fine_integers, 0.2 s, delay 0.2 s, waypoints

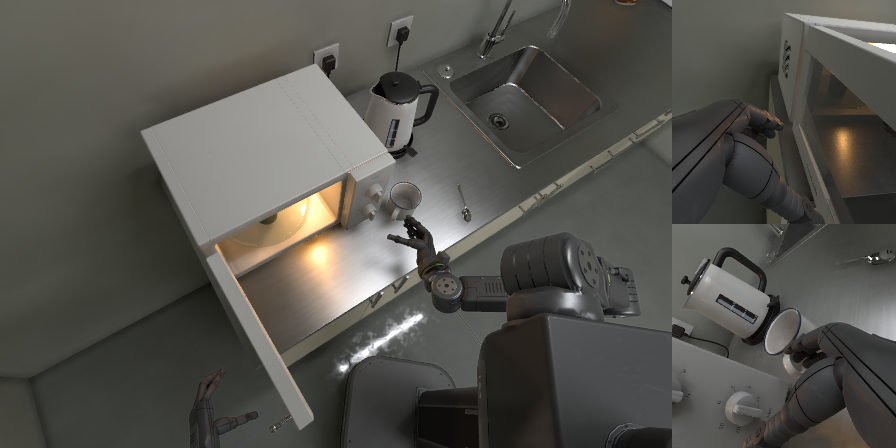R 209 -428 117, 87 -49 -12, -49 -78 -38, 81, tips 13 -10 103, 18 89 104, 3 89 105, -11 90 102, -23 88 86. L 504 -2 175, -42 -59 -69, -79 62 -5, 81, tips 13 10 103, 18 -89 104, 3 -90 105, -11 -90 102, -24 -88 86. Camera 364 -9 931, 1 -44 -90, -99 -14 6
20896,-42829,11681,20593,-9972,20345,8060,1295,-1043,10328,1820,8908,10423,323,8926,10480,-1078,9009,10219,-2343,8767,8585,50427,-204,17463,10203,-21537,4967,8060,1265,1034,10330,1774,-8903,10426,332,-8952,10525,-1055,-9010,10210,-2366,-8790,8573

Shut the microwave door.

20743,-43025,11635,20581,-9964,20264,8060,1297,-1067,10330,1815,8904,10425,328,8943,10478,-1071,9030,10224,-2346,8772,8602,48061,-4298,14210,9733,-22049,3956,8060,1264,1028,10332,1775,-8898,10427,330,-8947,10526,-1057,-9014,10208,-2366,-8788,8574
